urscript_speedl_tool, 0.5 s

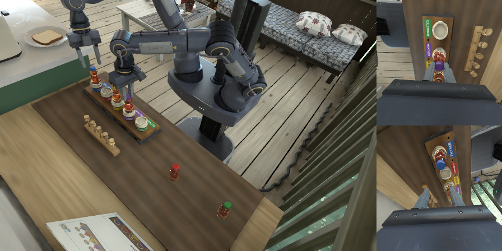R -322 577 787, 17 95 -26, 83 0 56, 50. L -161 627 669, 0 100 0, -70 0 -71, 22. Base. Camera 1577, 10 75 65, 99 -13 0

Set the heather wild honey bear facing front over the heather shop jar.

speedl(in_tool([0.000, 0.000, 0.000, 0.00, 0.00, 0.00]), a=5) # right
rq_move(138) # right
speedl(in_tool([0.001, 0.001, 0.003, 0.00, 0.00, 0.00]), a=5) # left
rq_move(177) # left
set_base([0.000, 0.000, 0.000])
